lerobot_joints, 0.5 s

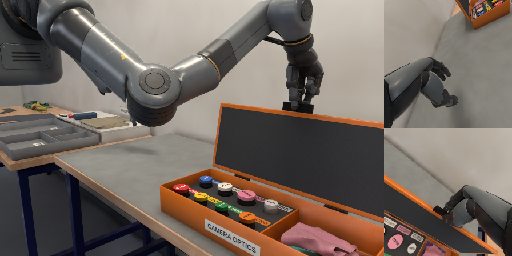R joints 15 47 17 98 47 -91 -1, 546 -514 294, -12 0 -99, 99 -1 -12, 3, tips 17 35 124, 24 55 125, 6 55 125, -13 41 58. L joints 85 68 -128 96 5 14 76, 557 188 143, 2 -3 -100, -51 86 -4, 54, tips 17 -11 123, 27 -82 125, 6 -82 125, -13 -40 67. Torso joints 820. Camera -159 -885 397, 67 71 -21, 73 -68 0
{"right_j1.pos": 15.0, "right_j2.pos": 47.0, "right_j3.pos": 16.8, "right_j4.pos": 97.7, "right_j5.pos": 46.6, "right_j6.pos": -91.5, "right_j7.pos": -1.3, "right_grip.pos": 3, "right_thumb_x.pos": 16.6, "right_thumb_y.pos": 35.4, "right_thumb_z.pos": 123.6, "right_index_x.pos": 24.2, "right_index_y.pos": 55.2, "right_index_z.pos": 125.0, "right_middle_x.pos": 5.6, "right_middle_y.pos": 55.2, "right_middle_z.pos": 125.1, "right_ring_x.pos": -13.4, "right_ring_y.pos": 41.2, "right_ring_z.pos": 58.2, "left_j1.pos": 85.5, "left_j2.pos": 68.0, "left_j3.pos": -127.5, "left_j4.pos": 96.2, "left_j5.pos": 5.4, "left_j6.pos": 14.4, "left_j7.pos": 75.5, "left_grip.pos": 57, "left_thumb_x.pos": 16.8, "left_thumb_y.pos": -11.2, "left_thumb_z.pos": 123.4, "left_index_x.pos": 26.8, "left_index_y.pos": -82.1, "left_index_z.pos": 124.5, "left_middle_x.pos": 5.6, "left_middle_y.pos": -82.1, "left_middle_z.pos": 124.6, "left_ring_x.pos": -13.1, "left_ring_y.pos": -40.3, "left_ring_z.pos": 66.7, "t1.pos": 820.5}

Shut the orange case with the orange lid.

{"right_j1.pos": 13.4, "right_j2.pos": 46.5, "right_j3.pos": 18.3, "right_j4.pos": 99.3, "right_j5.pos": 46.8, "right_j6.pos": -91.1, "right_j7.pos": -1.4, "right_grip.pos": 0, "right_thumb_x.pos": 17.5, "right_thumb_y.pos": 41.7, "right_thumb_z.pos": 122.0, "right_index_x.pos": 24.2, "right_index_y.pos": 52.2, "right_index_z.pos": 124.0, "right_middle_x.pos": 5.6, "right_middle_y.pos": 51.5, "right_middle_z.pos": 123.6, "right_ring_x.pos": -13.3, "right_ring_y.pos": 41.3, "right_ring_z.pos": 58.2, "left_j1.pos": 85.5, "left_j2.pos": 68.0, "left_j3.pos": -127.5, "left_j4.pos": 96.2, "left_j5.pos": 5.4, "left_j6.pos": 14.3, "left_j7.pos": 75.5, "left_grip.pos": 57, "left_thumb_x.pos": 16.9, "left_thumb_y.pos": -10.9, "left_thumb_z.pos": 123.4, "left_index_x.pos": 26.7, "left_index_y.pos": -81.7, "left_index_z.pos": 124.5, "left_middle_x.pos": 5.6, "left_middle_y.pos": -82.1, "left_middle_z.pos": 124.5, "left_ring_x.pos": -13.3, "left_ring_y.pos": -40.2, "left_ring_z.pos": 66.4, "t1.pos": 820.4}
